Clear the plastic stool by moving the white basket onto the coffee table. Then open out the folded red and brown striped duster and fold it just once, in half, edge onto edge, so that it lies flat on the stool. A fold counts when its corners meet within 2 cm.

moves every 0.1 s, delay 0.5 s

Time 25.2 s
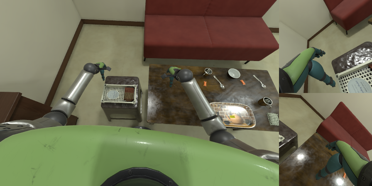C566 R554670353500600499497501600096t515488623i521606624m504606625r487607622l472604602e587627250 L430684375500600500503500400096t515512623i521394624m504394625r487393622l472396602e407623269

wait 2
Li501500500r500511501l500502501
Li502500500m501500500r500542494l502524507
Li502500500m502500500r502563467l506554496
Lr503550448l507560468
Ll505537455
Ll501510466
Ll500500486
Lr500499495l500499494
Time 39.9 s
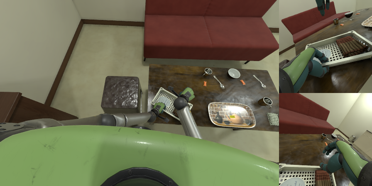C566 R579684330509595531579474556036t515522624i524572625m506572625r490541566l479539560e572633218 L550724311538593501463516409004t513464623i523447624m506444625r490457556l478458551e459630269

Li500499500r500500508
Ll500500502
Lr500499504
Ll500500501
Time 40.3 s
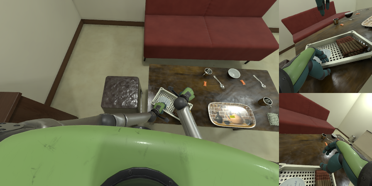C566 R579684330509595531579474556036t515522624i524572625m506572625r490541566l479539560e572633218 L550724311538593501463516409028t514475624i523432625m506432625r490460562l479461556e459630269

hold
L499499500
L499494501r499499502
L498483501
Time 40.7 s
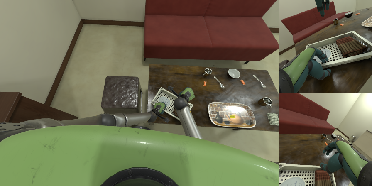C566 R579684330509595531579474556036t515522624i524572625m506572625r490541566l479539560e572633218 L550724311537593501463516409029t515475624i523431625m506431625r490460567l479461559e459630269

L495474501500498498500r500500499
L482470501500495494500r500500498
L468469503501491490500
L454470505502487485500r500500498
R500501499501501500500 L447473505502484482500r500500498e443500471
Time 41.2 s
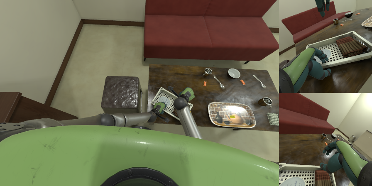C566 R579684330509595531579474556036t515522624i524572625m506572625r490541566l479539560e572633218 L550720312537593501463516408029t515475624i523431625m506431625r490460569l479461559e455630270

R497504498501503499500e497501500 L441479505503482479500e448497467
R494508496501505499500e495501502 L441486504503481478500e458495469
R489513492502510498500e490502504 L440490503503481477500e464492476
R485519489503513496500e485503507 L440492504503480476500e469491484
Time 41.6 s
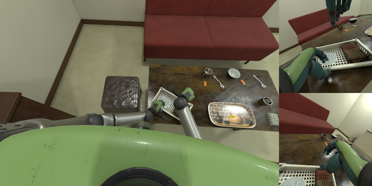C566 R579684330509595531579474556036t515522624i524572625m506572625r490541566l479539560e572633218 L540708312547588506474520406029t515475624i523431625m506431625r490460568l479461559e434632266

R482522488504515495500e486503512 L440492504503480476500e475491488
R481523487505516496500e488503517 L441493503503480476500e479492489
R482523487504517496500e487503521 L442493503503480477500e484493489
R482523488504517495500e479503523 L442493503503480477500e487494489
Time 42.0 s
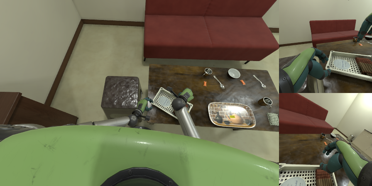C566 R577687328513594532583472548036t515522624i524572625m506572625r490541566l479539560e569633218 L513699316569567527512527404029t515475624i523431625m506431625r490460566l479461559e414630254

R482523488504516495500e471502521 L445493504503481478500
R482523487504516496500e467500522 L448493503503482479500
R482523488504516497500e469498527 L458494503502485483500
R484521490503514497500e475496531 L473496502501490489500
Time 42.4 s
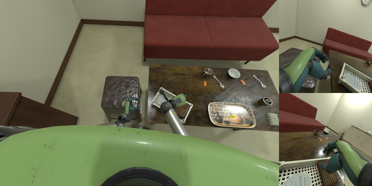C566 R569697322528590534590463525036t515522624i524572625m506572625r490541566l479539560e563635225 L487694318576539552549519415029t515475624i523431625m506431625r490460566l479461559e405626249

R488516491502511497500e482496527 L486498502501495494500
R492510494501507498500e488496519 L496500500500498498500
R496505497501504499500e494498510
hold
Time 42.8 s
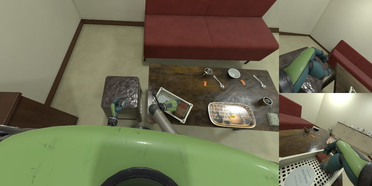C566 R563706318540586532590456503036t515522624i524572625m506572625r490541566l479539560e550635235 L466690320569516570571505429029t515475624i523431625m506431625r490460566l479461559e401624245

hold
hold
R506503498e507501500
R511507495e514501501
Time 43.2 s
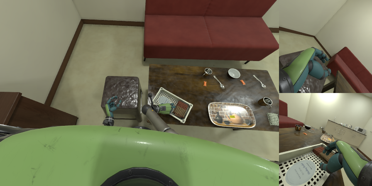C566 R559712314548583528587453488036t515522624i524572625m506572625r490541566l479539560e544633244 L461689321565510575576500435029t515475624i523431625m506431625r490460566l479461559e400624244

R518510493e519501501
R522512491e519501499
R523513491
R521513491
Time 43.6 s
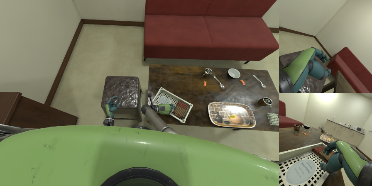C566 R560713313549583528587453488036t515522624i524572625m506572625r490541566l479539560e545634244 L461689321565510575576500435029t515475624i523431625m506431625r490460566l479461559e400624244

R516512493
R510511495
R504509498
R502507499
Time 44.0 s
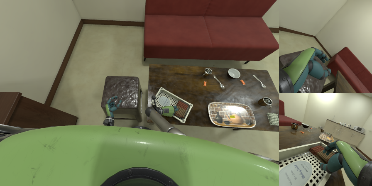C566 R569718310549583528587453488036t515522624i524572625m506572625r490541566l479539560e552634244 L461689321565510575576500435029t515475624i523431625m506431625r490460566l479461559e400624244

hold
hold
hold
Rt500505500i500495500m500495500
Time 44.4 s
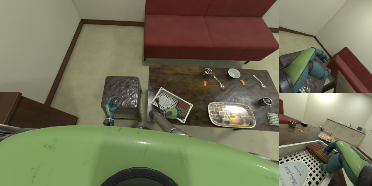C566 R574722308549583528587453488036t515522624i524572625m506572625r490541566l479539560e553634245 L461689321565510575576500435029t515475624i523431625m506431625r490460566l479461559e400624244

hold
Ri500495500m500495500
Rt500504500i500495500m500495500
Ri500495500m500495500
Rt500503500i500495500m500495500
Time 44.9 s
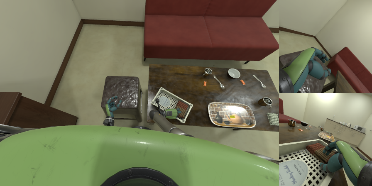C566 R574723308549583528587453488031t515524624i524569625m506570625r490541566l479539560e553634246 L461689321565510575576500435029t515475624i523431625m506431625r490460566l479461559e400624244

Rt500504500i500495500m500495500
Ri500495500m500495500
Rt500504500i500494500m500495500
Rt500504500i500494500m500494500
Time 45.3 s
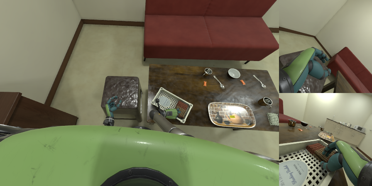C566 R574723308549583528587453488021t515528624i524564626m506564625r490541566l479539560e553634246 L461689321565510575576500435029t515475624i523431625m506431625r490460566l479461559e400624244

Ri500494500m500494500
Rt500504500i500494499m500494499
Rt500504500i500494499m500494499
Rt500505500i500495499m500494499
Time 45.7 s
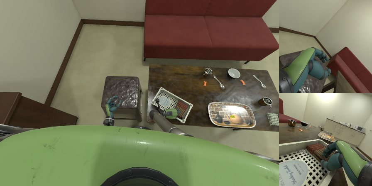C566 R574723308549583528587453488010t515533624i524557626m506558626r490541566l479539560e553634246 L461689321565510575576500435029t515475624i523431625m506431625r490460566l479461559e400624244

Rt500506500m500494499
Rt500505500m500494499
Rt500509497i498495498m500494497r500500499l500500499
Rt501516495i497492497m499491496r500500497l501500497
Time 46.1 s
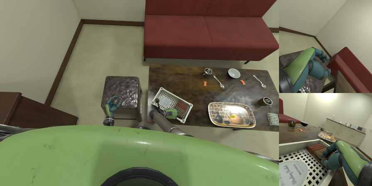C566 R574723308549583528587453488001t515535625i524551626m506553626r490541566l479539560e553634246 L461689321565510575576500435029t515475624i523431625m506431625r490460566l479461559e400624244

Rt501520493i496490496m498489494
Rr500500497l501501497
Rr500500497l501500497
Rl500500498
Rr500500497l500500498
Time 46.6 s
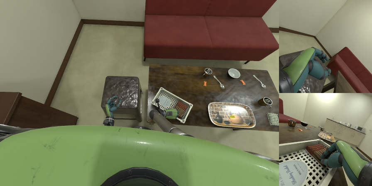C566 R574723308549583528587453488000t515536626i525549625m507551627r490540566l478539559e553634246 L461689321565510575576500435029t515475624i523431625m506431625r490460566l479461559e400624244

Rl500500498
Rr500500497l500501498
Rl500501498 Lt500502501i500498501
Rr499501498 Lt500509502i499489502m499509494
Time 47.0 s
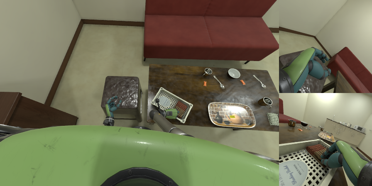C566 R574723308549583528587453488000t515536625i524549625m505551627r491540561l479539555e553634246 L461689321565510575576500435029t515475624i523431625m506431625r490460566l479461559e400624244

Rl500501499 Lt500522502i496477502m499522477
Rl500501499 Lt500530499i496470498m500522462
Rr500501499 Lt500527497i494477496m502513463
Rl500501499 Li495487496m501502477
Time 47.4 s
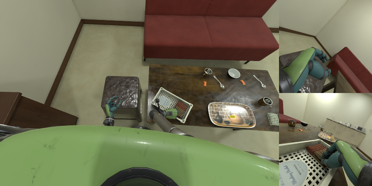C566 R574723308549583528587453488000t515536625i524549625m505551627r491540558l479540553e553634246 L461689321565510575576500435029t515475624i523431625m506431625r490460566l479461559e400624244

Rr500501499 Lm500502491
Rr500502499 Lm500501494
hold
Re503500503
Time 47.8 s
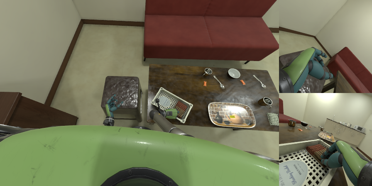C566 R574723308549583528587453488000t515536625i524549625m505551627r490541557l478541551e553634246 L461689321565510575576500435058t515501626i520402626m506455593r490460566l479461559e400624244

R500501500e508499506
Re511498509
Re511498510
Re510497511
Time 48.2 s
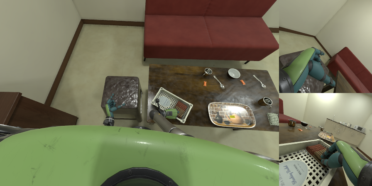C566 R574723308549583528587453488000t515536625i524549625m505551627r490543556l478542551e553634246 L461689321565510575576500435071t515512623i515395624m506456575r490460566l479461559e400624244

R499501500e512496515
Re510496513
R500501500499500501500e508496512
Re510495516 Lt500497501i500501500
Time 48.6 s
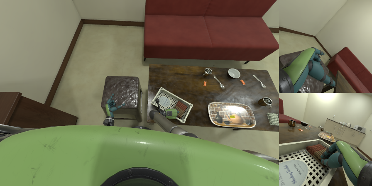C566 R574723308549583528587453488000t515536625i524549625m505550626r490543556l478542551e556633249 L461689321565510575576500435071t515512623i515395624m506456575r490460566l479461559e400624244

R501497501 Lt500490501i499506501
R500492501 Lt500484501i499510501
R499484502 Li500510500
R498476503 Lt500489500
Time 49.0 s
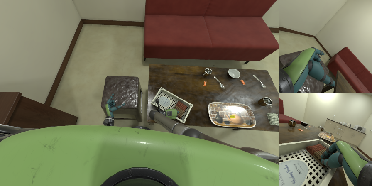C566 R573723308548583528587453488000t515536625i524549625m505550626r490543556l478542551e560632254 L461689321565510575576500435071t515512623i515395624m506456575r490460566l479461559e400624244

R496470504499498501500 Lt500488500i500508499
R495466506497495502500e528498486 Lt500487500i500510500
R493462507494491504500e527499478 Lt500495500i500511500
R492459509493487505500e527497478 Lt500497500i500505500
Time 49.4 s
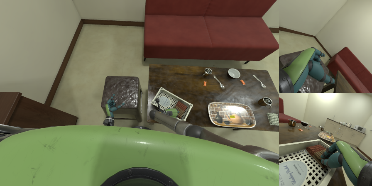C566 R573720308548583528588453488000t515536625i524549625m505550626r490543556l478542551e566631255 L461689321565510575576500435053t515499625i515406626m506456575r490460566l479461559e401624244

R492457511492486505500e529493487 Lt500498500i500505500
R491457511491485506500e530490497 Li500504500
R490458511491485506500e529487503 Lt501500500i500502500
R490458511492485506500e526487506 Lt501491499i501510499m500500498r500500498l500499499
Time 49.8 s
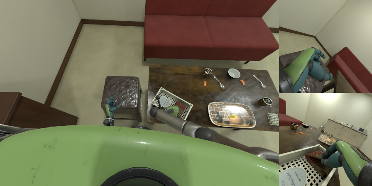C566 R571707310544586527589456494000t515536625i524549625m505550626r490543556l478542551e578630249 L461689321565510575576500435033t515485624i515417626m506456575r490460566l479461559e400624244

R490459512492485507500e523486508 Lt500499500i500501500m500500499r501500500l500500501
R491459511491485507500e521486511 Lm500500501r500500501l500500501
R491458511491485506500e519486513 Lm500500501r500500501
R490459511491486506500e515486514 Lt500501500
